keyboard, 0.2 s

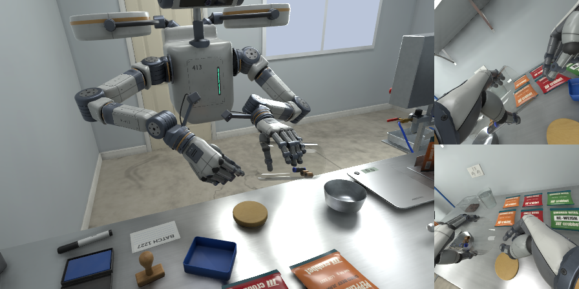R 31 340 572, 74 62 27, 28 8 -96, 0, tips 15 36 124, 16 58 126, 6 43 74, -10 40 66, -22 39 60. L 138 347 602, 12 82 -56, -28 57 77, 94, tips 16 3 124, 21 -109 119, 4 -103 126, -13 -103 123, -28 -105 101. Camera 526, -3 42 91, 100 6 0

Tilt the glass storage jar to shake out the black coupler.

R> d3 f1 w1 L> a4 r1 i2 l4 x15 thumb -2 0 -1
